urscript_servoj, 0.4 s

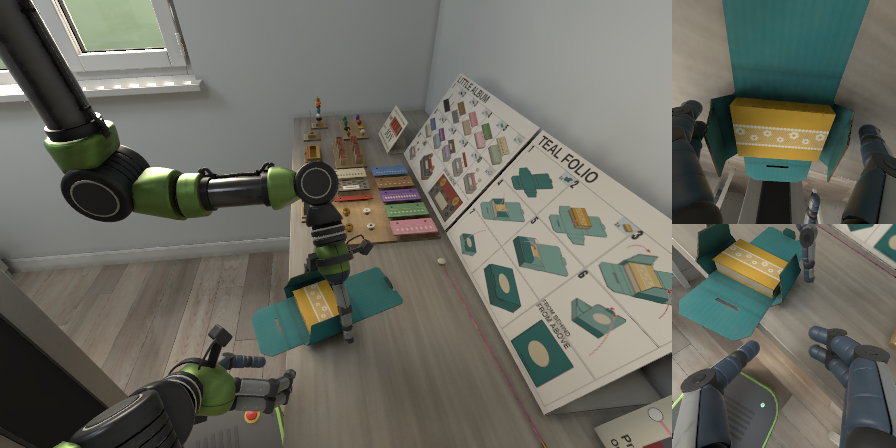R joints -35 -45 115 47 -38 39, 265 -68 840, 73 25 -64, 51 -82 27, 54, tips 0 -36 145, 12 35 146, -12 35 146. L joints -17 -5 97 39 -82 112, 399 44 823, -9 -1 -100, 8 -100 0, 126, tips 0 90 136, 12 -89 137, -12 -89 137. Torso joints 703. Base. Camera 295 -342 1346, 24 74 -63, 94 -33 -3
servoj([-0.6070, -0.7862, 2.0099, 0.8282, -0.6672, 0.6732]) # right
rq_move(146) # right
set_thumb([0.000, -0.036, 0.145]) # right
set_index([0.012, 0.035, 0.146]) # right
set_middle([-0.012, 0.035, 0.146]) # right
servoj([-0.3027, -0.0870, 1.7014, 0.6800, -1.4270, 1.9515]) # left
rq_move(0) # left
set_thumb([0.000, 0.090, 0.136]) # left
set_index([0.012, -0.089, 0.137]) # left
set_middle([-0.012, -0.089, 0.137]) # left
set_torso([0.703])
set_base([0.000, 0.000, 0.0000])

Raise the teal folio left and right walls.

rq_move(145) # right
set_thumb([0.000, -0.035, 0.145]) # right
servoj([-0.3023, -0.0895, 1.6928, 0.6810, -1.4162, 1.9420]) # left
set_thumb([0.000, 0.083, 0.140]) # left
set_index([0.012, -0.082, 0.141]) # left
set_middle([-0.012, -0.082, 0.142]) # left
